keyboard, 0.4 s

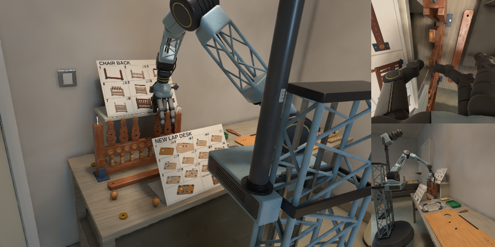R -121 424 1262, -12 98 15, 55 19 -81, 22, tips 0 -35 178, 30 103 172, 0 10 165, -30 103 173. Base. Camera 1469, 2 35 93, 100 -6 0

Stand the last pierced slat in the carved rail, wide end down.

> r1 z28 thumb 0 -3 -3 index 0 8 -6 middle 0 14 -3 ring 0 11 -8
